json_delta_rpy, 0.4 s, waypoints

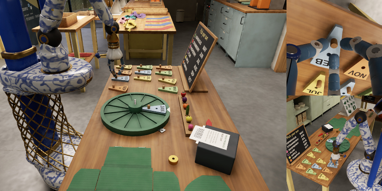R 340 139 44, 0 0 -100, -13 99 0, 21, tips 0 -18 147, 16 9 147, -16 9 147. Base. Camera 824 -860 527, -26 83 -50, 95 30 0

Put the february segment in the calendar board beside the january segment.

{"arm": {"position": {"x": 0.1, "y": -0.7, "z": -13.6}, "rotation": {"roll": 0.0, "pitch": 0.0, "yaw": -0.5}, "grip": 0.00, "thumb": {"thumb_x": 0.0, "thumb_y": 8.4, "thumb_z": 0.0}, "index": {"index_x": -8.0, "index_y": -4.4, "index_z": 0.1}, "middle": {"middle_x": 7.3, "middle_y": -3.7, "middle_z": -0.4}}, "base": {"forward": 0.2, "left": -0.1, "turn_left": 0.0}}
